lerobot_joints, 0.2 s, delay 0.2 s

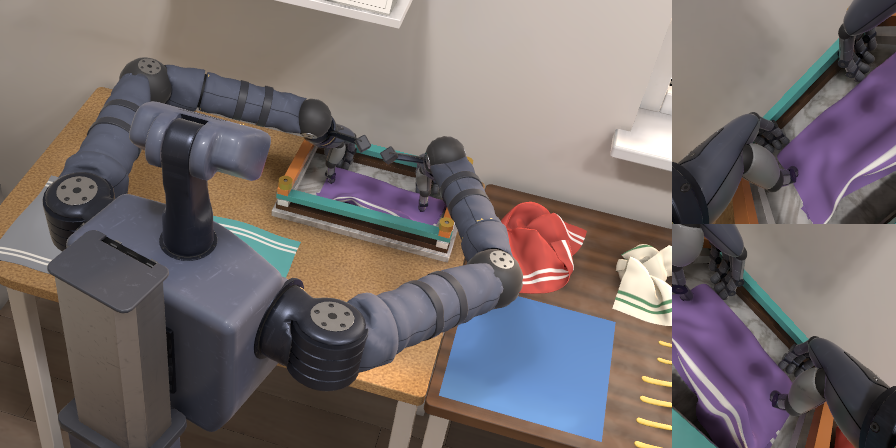R joints 81 26 -83 71 -111 55 -160, 690 -89 817, 0 0 -100, 88 47 0, 36, tips 15 21 124, 21 72 125, 4 73 125, -13 73 122, -27 76 109. L joints 94 25 -105 85 59 -63 74, 655 91 818, 0 0 -100, -100 -5 0, 36, tips 15 -22 124, 21 -72 125, 4 -72 125, -12 -73 122, -28 -76 109. Torso joints 563. Base. Camera -729 -630 2144, 65 33 -69, 52 -85 8
{"right_j1.pos": 80.8, "right_j2.pos": 26.5, "right_j3.pos": -83.4, "right_j4.pos": 71.5, "right_j5.pos": -110.6, "right_j6.pos": 54.7, "right_j7.pos": -159.8, "right_grip.pos": 38, "right_thumb_x.pos": 14.7, "right_thumb_y.pos": 21.4, "right_thumb_z.pos": 124.2, "right_index_x.pos": 20.9, "right_index_y.pos": 72.3, "right_index_z.pos": 125.3, "right_middle_x.pos": 4.0, "right_middle_y.pos": 72.6, "right_middle_z.pos": 125.1, "right_ring_x.pos": -12.7, "right_ring_y.pos": 73.1, "right_ring_z.pos": 121.6, "right_little_x.pos": -27.2, "right_little_y.pos": 75.6, "right_little_z.pos": 109.3, "left_j1.pos": 94.2, "left_j2.pos": 25.4, "left_j3.pos": -105.1, "left_j4.pos": 85.2, "left_j5.pos": 58.6, "left_j6.pos": -62.7, "left_j7.pos": 74.3, "left_grip.pos": 37, "left_thumb_x.pos": 15.3, "left_thumb_y.pos": -21.9, "left_thumb_z.pos": 124.2, "left_index_x.pos": 20.9, "left_index_y.pos": -72.5, "left_index_z.pos": 125.2, "left_middle_x.pos": 3.9, "left_middle_y.pos": -72.4, "left_middle_z.pos": 125.3, "left_ring_x.pos": -12.4, "left_ring_y.pos": -73.0, "left_ring_z.pos": 121.9, "left_little_x.pos": -27.5, "left_little_y.pos": -76.1, "left_little_z.pos": 109.5, "t1.pos": 562.7, "forward.pos": 0.0, "left.pos": 0.0, "turn_left.pos": 0.0}

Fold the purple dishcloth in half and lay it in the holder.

{"right_j1.pos": 80.9, "right_j2.pos": 25.4, "right_j3.pos": -83.2, "right_j4.pos": 69.6, "right_j5.pos": -110.2, "right_j6.pos": 54.5, "right_j7.pos": -160.7, "right_grip.pos": 24, "right_thumb_x.pos": 14.8, "right_thumb_y.pos": 27.5, "right_thumb_z.pos": 124.2, "right_index_x.pos": 20.9, "right_index_y.pos": 64.1, "right_index_z.pos": 125.3, "right_middle_x.pos": 4.0, "right_middle_y.pos": 64.3, "right_middle_z.pos": 125.1, "right_ring_x.pos": -12.7, "right_ring_y.pos": 64.9, "right_ring_z.pos": 121.6, "right_little_x.pos": -27.2, "right_little_y.pos": 68.0, "right_little_z.pos": 109.3, "left_j1.pos": 93.9, "left_j2.pos": 24.8, "left_j3.pos": -104.8, "left_j4.pos": 83.6, "left_j5.pos": 59.0, "left_j6.pos": -62.2, "left_j7.pos": 73.2, "left_grip.pos": 24, "left_thumb_x.pos": 15.3, "left_thumb_y.pos": -27.6, "left_thumb_z.pos": 124.3, "left_index_x.pos": 20.9, "left_index_y.pos": -64.2, "left_index_z.pos": 125.3, "left_middle_x.pos": 3.9, "left_middle_y.pos": -64.2, "left_middle_z.pos": 125.4, "left_ring_x.pos": -12.4, "left_ring_y.pos": -62.7, "left_ring_z.pos": 121.9, "left_little_x.pos": -27.6, "left_little_y.pos": -69.4, "left_little_z.pos": 109.5, "t1.pos": 562.7, "forward.pos": 0.0, "left.pos": 0.0, "turn_left.pos": 0.0}
